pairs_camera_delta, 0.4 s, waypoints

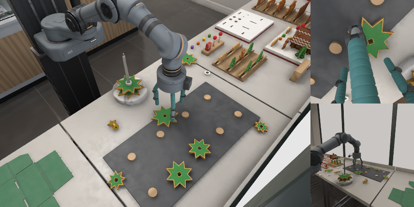R 61 16 862, 3 64 77, -82 46 -34, 102. Base. Camera 725, -3 -64 -77

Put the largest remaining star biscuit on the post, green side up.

position x=+1 y=+20 z=+23 rotation rx=-0.2 ry=+0.0 rz=+0.0 | base forward=+0 left=+0 turn_left=+0.0
